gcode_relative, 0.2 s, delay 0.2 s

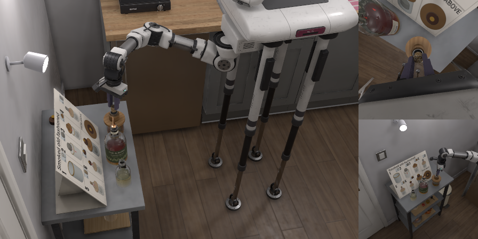R 798 172 170, 7 7 -99, 67 -74 0, 22. Base. Camera 941 1514 1488, -21 -66 -72, -96 27 4

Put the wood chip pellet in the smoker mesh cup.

G91 G1 X0.3 Y0.3 Z-4.9 A0.0 B0.0 C0.0 S17.6
